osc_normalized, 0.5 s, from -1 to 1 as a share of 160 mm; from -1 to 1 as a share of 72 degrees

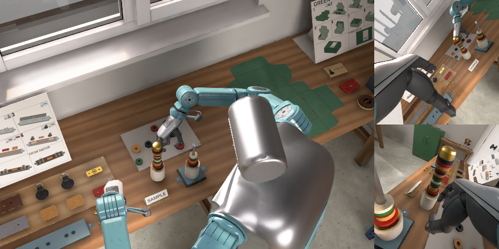R 447 -105 111, -31 19 -93, 51 86 0, 21, tips 17 22 107, 17 72 108, 6 44 71. L 382 271 355, 0 1 -100, -71 70 0, 96, tips 15 12 123, 21 -106 124, 4 -106 125. Base. Camera -52 675 1558, 29 -51 -81, -84 -54 4

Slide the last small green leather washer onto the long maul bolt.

[0.556, 0.312, -0.361, -0.001, 0.001, 0.015, 0.57, 0.000, 0.000, 0.000, 0.000, 0.000, 0.000, 0.000, -0.001, 0.009, 0.000, 0.000, 0.000, 0.000, 0.000, 0.000, -1.00, 0.000, 0.000, 0.000, 0.000, 0.000, 0.000, 0.000, 0.000, 0.000, 0.000, 0.000, 0.000]
